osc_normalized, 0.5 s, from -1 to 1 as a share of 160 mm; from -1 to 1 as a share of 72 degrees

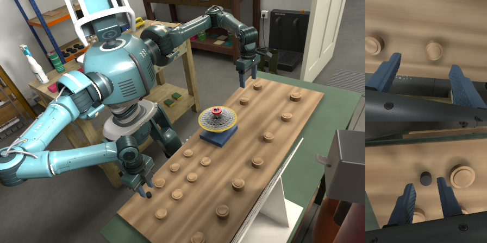R 356 -268 56, 1 0 -100, -16 99 0, 32. L 399 373 129, 1 0 -100, -14 -99 0, 71. Base. Camera 868 -501 774, -56 51 -65, 76 62 -17

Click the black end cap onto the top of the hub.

[-0.004, -0.003, -0.150, 0.000, 0.000, 0.000, 0.41, 0.000, 0.000, 0.000, 0.000, 0.000, 0.000, -0.30, 0.000, 0.000, 0.000]
